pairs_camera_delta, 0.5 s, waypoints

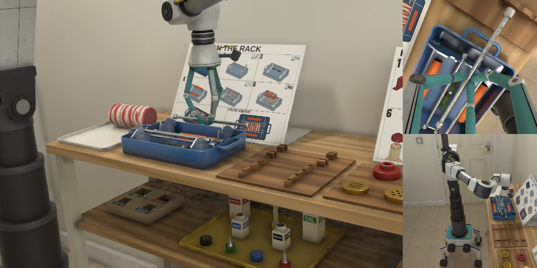R 18 -35 1359, 6 96 28, -60 26 -76, 5, tips 0 -12 199, 5 5 198, -6 5 197. Base. Camera 1251, -6 -96 -28

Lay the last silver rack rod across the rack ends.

position x=-49 y=-12 z=+90 rotation rx=+0.3 ry=+0.0 rz=+0.0 grip=-5 thumb thumb_x=+0 thumb_y=+6 thumb_z=-2 index index_x=-4 index_y=-4 index_z=-2 middle middle_x=+3 middle_y=-3 middle_z=-2 | base forward=+0 left=+0 turn_left=+0.0
